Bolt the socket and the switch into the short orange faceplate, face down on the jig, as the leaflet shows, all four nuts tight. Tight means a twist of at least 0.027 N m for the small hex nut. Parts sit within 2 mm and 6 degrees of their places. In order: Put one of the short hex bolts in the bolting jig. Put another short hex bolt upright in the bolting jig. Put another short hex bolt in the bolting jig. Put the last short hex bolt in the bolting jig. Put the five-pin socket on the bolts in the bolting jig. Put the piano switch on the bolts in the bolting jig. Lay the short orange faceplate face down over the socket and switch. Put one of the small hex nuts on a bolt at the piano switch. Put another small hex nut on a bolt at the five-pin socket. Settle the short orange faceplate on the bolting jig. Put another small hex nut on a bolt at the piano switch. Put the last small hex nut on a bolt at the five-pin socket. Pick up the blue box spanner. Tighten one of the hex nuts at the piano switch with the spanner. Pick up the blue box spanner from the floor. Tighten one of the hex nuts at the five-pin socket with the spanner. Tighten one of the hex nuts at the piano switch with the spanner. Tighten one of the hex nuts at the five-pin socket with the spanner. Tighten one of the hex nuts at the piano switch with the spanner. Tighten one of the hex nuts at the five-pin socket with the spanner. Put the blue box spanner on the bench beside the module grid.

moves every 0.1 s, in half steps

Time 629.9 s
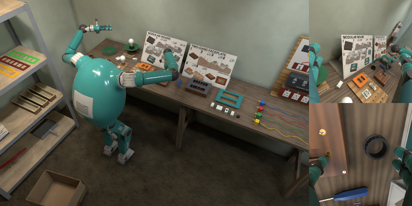C548 R530827642504600507548492587110t500436646i512563646m488563647e533766563 L401746703598508516518464408126t500575645i512426647m488426647e304794657

R503502503
R504502501
Rt500501500
hold
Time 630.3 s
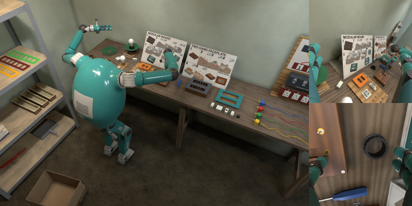C548 R530827642504600507548492587111t500435645i512563646m488563647e533766564 L401746703598508516518464408126t500575645i512426647m488426647e304794657

Rt500502500
hold
hold
hold
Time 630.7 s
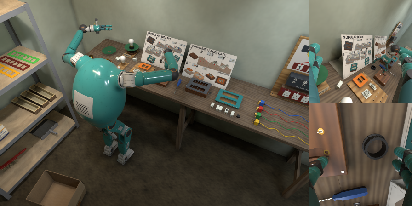C548 R530827642504600507548492587110t500436645i512563646m488563647e533766564 L401746703598508516518464408126t500575645i512426647m488426647e304794657

hold
R501500501t500501501
R503500503
R504500504
R506500503
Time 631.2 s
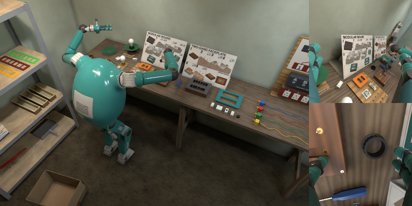C548 R531827643504600507548492587111t500435646i512563646m488563647e533766564 L401746703598508516518464408126t500575645i512426647m488426647e304794657

R506502503
R506502503
R506502503t500502500
R507502504
